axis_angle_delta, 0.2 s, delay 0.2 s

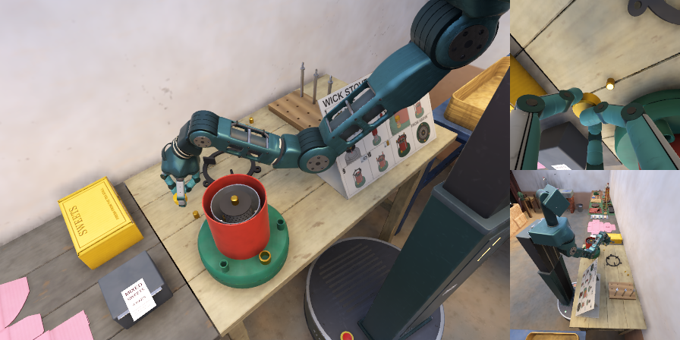R 324 524 92, -3 21 -98, -80 -60 -11, 27, tips 0 -27 152, -9 -5 134, -24 14 155. Base. Camera -246 546 707, 64 -27 -72, -47 -88 -9

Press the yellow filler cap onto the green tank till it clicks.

position: 0.0 0.0 4.3; gripper: 1.2; thumb: 0.0 0.7 -0.3; index: 0.0 0.0 0.1; middle: 0.8 -0.5 -0.3
base: 0.0 0.0 0.0
